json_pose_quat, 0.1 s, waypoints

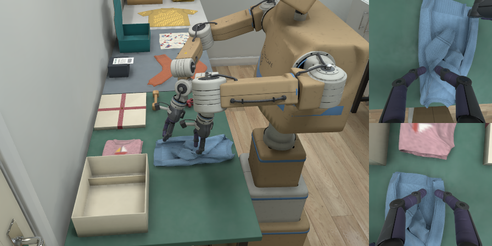R 466 -37 855, 37 12 -92, 11 -99 -9, 16, tips 0 -16 146, 0 16 146. L 338 56 870, 17 -10 -98, 17 -98 12, 17, tips 0 17 146, 0 -16 147. Base. Camera 392 987 1694, -1 -80 -60, -100 2 -1
{"right": {"position": [0.466, -0.037, 0.855], "rotation": [0.055, -0.979, -0.043, -0.191], "gripper": 0.016, "thumb": [0.000, -0.016, 0.146], "index": [0.000, 0.016, 0.146]}, "left": {"position": [0.338, 0.056, 0.870], "rotation": [0.055, 0.991, 0.089, 0.079], "gripper": 0.017, "thumb": [0.000, 0.017, 0.146], "index": [0.000, -0.016, 0.147]}, "base": [0.000, 0.000, 0.000]}

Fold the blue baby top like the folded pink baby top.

{"right": {"position": [0.406, -0.046, 0.858], "rotation": [0.047, -0.985, -0.030, -0.160], "index": [0.000, 0.017, 0.147]}, "left": {"position": [0.313, 0.071, 0.878], "rotation": [0.081, 0.969, 0.227, 0.049], "thumb": [0.000, 0.018, 0.146], "index": [0.000, -0.017, 0.146]}}
